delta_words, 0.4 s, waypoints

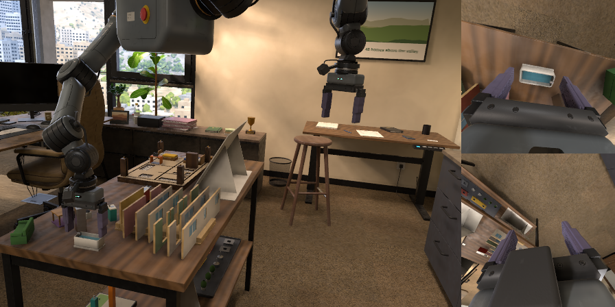R 331 142 1051, 0 100 0, 63 0 -78, 94. L -384 482 927, 0 100 0, -98 0 21, 94. Base. Camera 544, 1 25 97, 100 -5 0

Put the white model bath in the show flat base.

R right 0 L right 2 down 37 away 12 cw 1
